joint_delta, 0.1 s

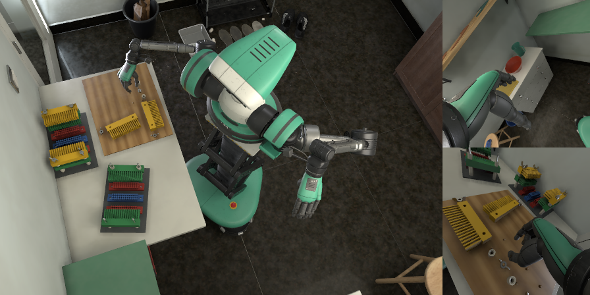R joints -48 21 67 102 89 -76 -49, 130 -560 88, 1 21 -98, 100 0 1, 17, tips 15 25 124, 15 70 125, 7 44 74, -10 41 66, -22 39 59. L joints 93 129 -34 140 109 -98 44, 198 401 482, 1 0 -100, -87 -50 -1, 96, tips 15 12 123, 21 -106 124, 4 -106 125, -13 -107 122, -28 -104 102. Torso joints 334. Base. Camera 727 388 1766, -35 -22 -91, -65 75 7

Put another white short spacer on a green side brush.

R493487531439509497458501t500500500i500500500m500500500r500500500l501500500 L499500500500500500500500 B500500500
